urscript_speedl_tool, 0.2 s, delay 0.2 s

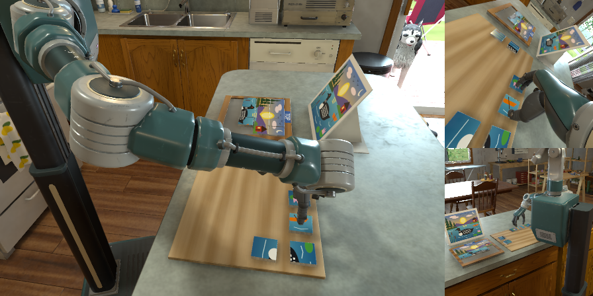R 160 489 459, -1 100 0, 19 1 98, 58, tips 15 10 125, 24 83 126, 7 83 125, -10 40 66, -22 39 60. Base. Camera 1472, -1 58 81, 100 2 0

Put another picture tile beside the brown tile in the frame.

speedl(in_tool([-0.003, -0.014, 0.004, 0.00, 0.00, 0.00]), a=5)
rq_move(101)
set_thumb([0.000, 0.000, 0.000])
set_index([0.000, 0.000, 0.000])
set_middle([0.000, 0.000, 0.000])
set_ring([0.000, 0.000, 0.000])
set_little([0.000, 0.000, 0.000])
set_base([0.000, 0.000, 0.00])
